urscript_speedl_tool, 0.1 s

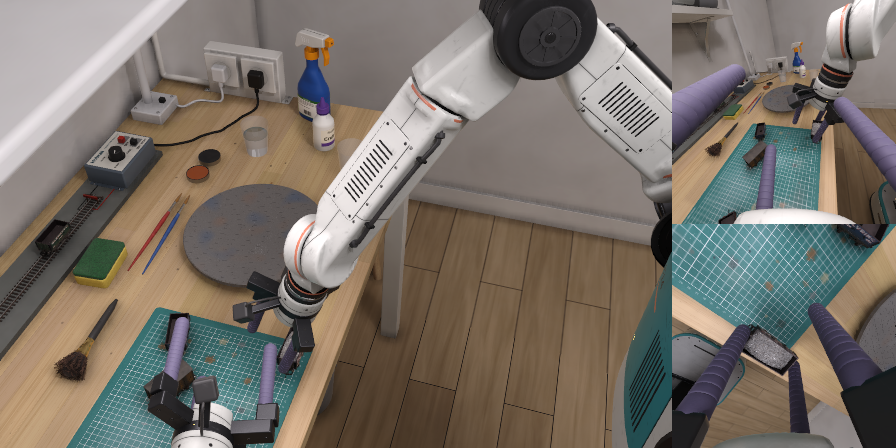R -107 898 665, -31 95 10, -90 -33 30, 79. L -163 723 512, 0 7 100, 100 -7 0, 116. Camera 1767, -1 69 72, 100 2 0

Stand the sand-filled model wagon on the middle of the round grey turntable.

speedl(in_tool([0.000, 0.000, 0.000, 0.00, 0.00, 0.00]), a=5) # right
rq_move(90) # right
speedl(in_tool([0.000, 0.000, 0.000, 0.00, 0.00, 0.00]), a=5) # left
rq_move(0) # left
